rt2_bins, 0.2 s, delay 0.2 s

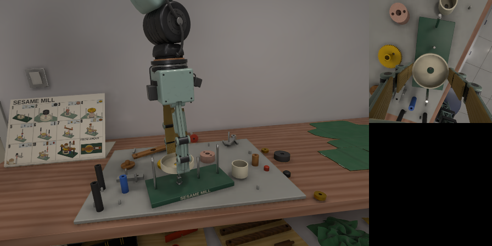R 385 -560 114, 0 0 -100, -97 -24 0, 95. Base. Camera -128 -547 372, 95 -7 -30, -10 -99 -6

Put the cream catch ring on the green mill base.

0 128 128 122 128 128 128 124 128 128 128
